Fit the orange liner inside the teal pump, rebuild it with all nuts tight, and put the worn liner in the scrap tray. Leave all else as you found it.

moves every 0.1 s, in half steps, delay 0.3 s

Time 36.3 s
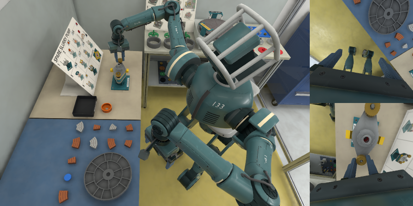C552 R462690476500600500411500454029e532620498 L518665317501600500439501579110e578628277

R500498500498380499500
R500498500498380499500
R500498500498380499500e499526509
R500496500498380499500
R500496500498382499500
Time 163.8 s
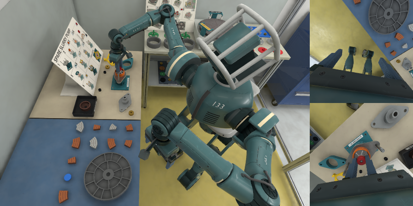C552 R463694461500600499454500411024e525625498 L518665317501600500439501579110e578628277

R498502499503622499500e497472483
R498502499501622498500
R498502499501620498500
R500502500501614498500
R500502500500572500500
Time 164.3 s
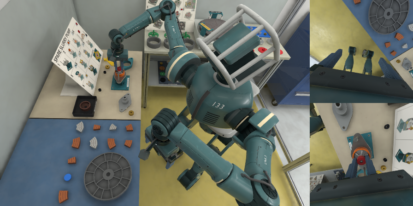C552 R462694461500600500400500505024e526618495 L518665317501600500439501579110e578628277

R500502500500526500500
hold
hold
R500502500500498500510
hold
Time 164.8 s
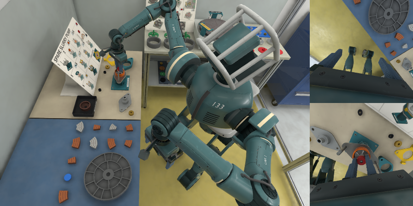C552 R462694460500600500431500573024e525611490 L518665317501600500439501579110e578628277

hold
R500500500500500500500
R500500500500492500500e498508506
R499500502500452500500e499522516
R499500502500410500500
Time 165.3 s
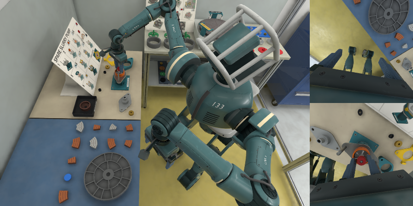C552 R462694460500600500431500572034e525611490 L518665317501600500439501579110e578628277

R498500499500390500500
R501500498500386500500
R500500500500384500500
R500500500500384500500e501532517
R500500500500384500500
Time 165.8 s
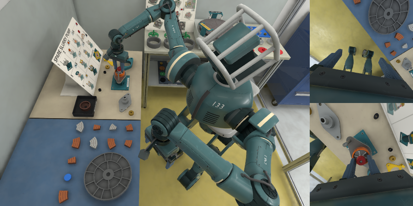C552 R462694460500600500403500525034e525616494 L518665317501600500439501579110e578628277

R500500500498384499500
R500500500498384499500
R498500499500384500500
R500500500500384500500e498526511
R500500500500384500500
